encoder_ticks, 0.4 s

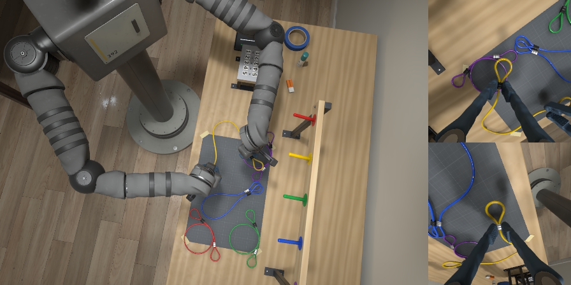R joints 76 18 -94 72 -108 83 -89, 561 -5 53, -13 28 -95, -90 -44 0, 11. L joints 70 29 -81 83 -144 99 21, 617 150 72, 14 0 -99, -4 -100 0, 11. Camera 664 -66 1208, -15 11 -98, 61 79 0
2909,2253,981,2868,823,2988,1039,11,2844,2383,1132,2989,415,3170,2282,11

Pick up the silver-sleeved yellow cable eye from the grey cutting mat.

2926,2277,990,2908,820,2965,987,0,2868,2402,1128,3055,370,3192,2351,0
